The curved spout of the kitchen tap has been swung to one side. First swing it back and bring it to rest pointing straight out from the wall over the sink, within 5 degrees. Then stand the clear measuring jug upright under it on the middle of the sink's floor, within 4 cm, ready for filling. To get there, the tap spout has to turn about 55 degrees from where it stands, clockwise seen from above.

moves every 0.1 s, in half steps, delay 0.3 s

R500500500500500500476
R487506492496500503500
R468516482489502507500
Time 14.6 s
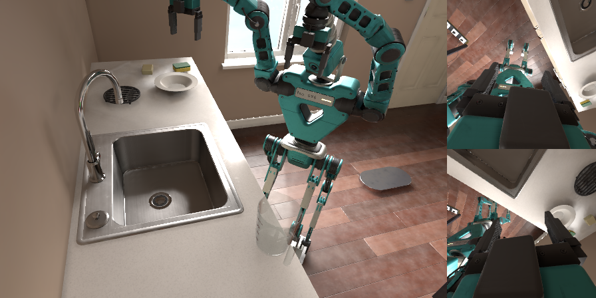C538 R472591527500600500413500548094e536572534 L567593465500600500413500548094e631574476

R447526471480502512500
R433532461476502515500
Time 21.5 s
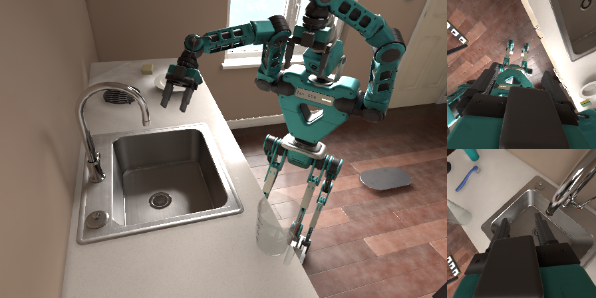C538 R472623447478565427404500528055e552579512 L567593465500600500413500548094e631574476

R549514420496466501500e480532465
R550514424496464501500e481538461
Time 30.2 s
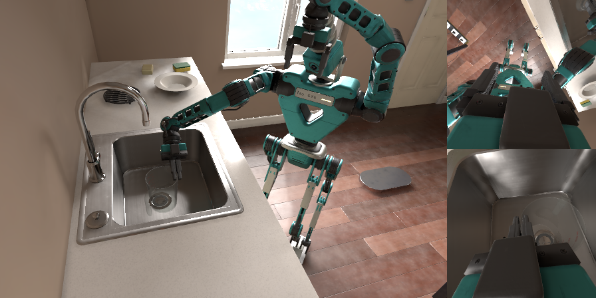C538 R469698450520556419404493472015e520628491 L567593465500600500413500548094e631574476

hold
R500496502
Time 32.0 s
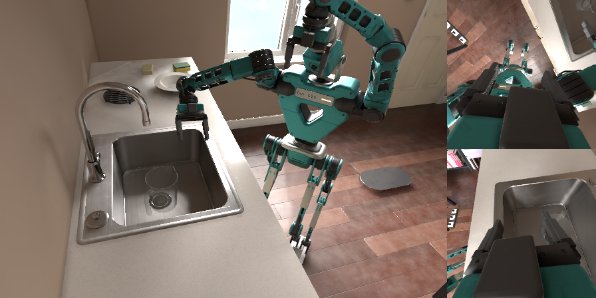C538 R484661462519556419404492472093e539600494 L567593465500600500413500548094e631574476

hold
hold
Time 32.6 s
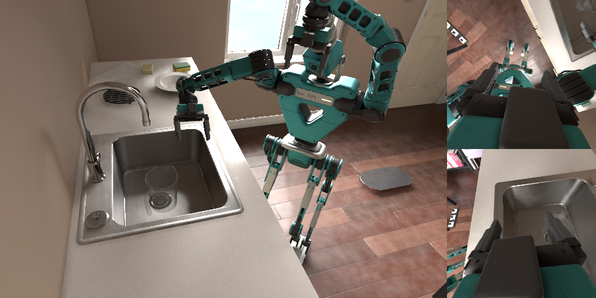C538 R484661462519556419404492472094e539600494 L567593465500600500413500548094e631574476

hold
hold
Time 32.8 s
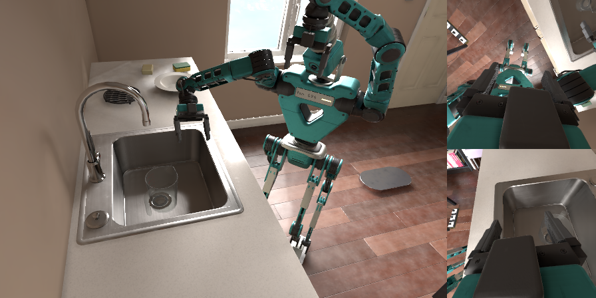C538 R484661462519556419404492472094e539600494 L567593465500600500413500548094e631574476

done
